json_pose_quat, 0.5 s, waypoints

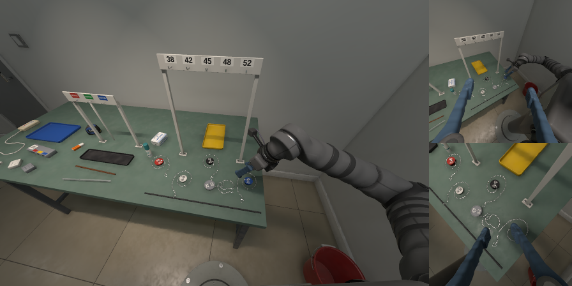R 451 -141 142, 31 30 -90, 65 -76 -3, 50. L 238 221 588, 54 -61 -58, -76 -65 -3, 124. Camera 102 -3 631, 72 -3 -69, -4 -100 0
{"right": {"position": [0.451, -0.141, 0.142], "rotation": [0.089, -0.917, -0.332, -0.200], "gripper": 0.050}, "left": {"position": [0.238, 0.221, 0.588], "rotation": [0.182, 0.803, -0.379, 0.423], "gripper": 0.124}}

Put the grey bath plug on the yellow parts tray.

{"right": {"position": [0.465, -0.116, 0.062], "rotation": [0.064, -0.928, -0.321, -0.181]}}
